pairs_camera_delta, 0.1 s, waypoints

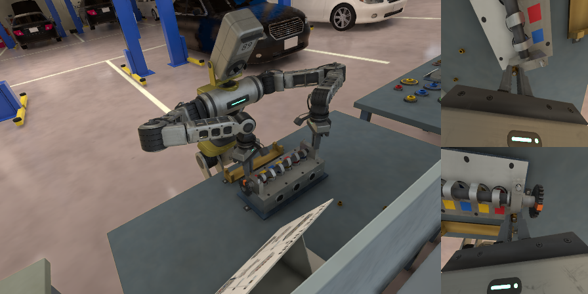R 106 91 901, 13 81 57, -60 53 -60, 12. L 387 -9 974, 14 81 57, -3 -57 82, 12. Base. Camera 758, -14 -81 -57

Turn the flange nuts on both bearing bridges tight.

R: position x=+0 y=+1 z=+0 rotation rx=+2.9 ry=+17.4 rz=+12.3 grip=-12 | L: position x=+1 y=-1 z=+0 rotation rx=+3.3 ry=+16.9 rz=+12.0 grip=-12 | base forward=+0 left=+0 turn_left=+0.0
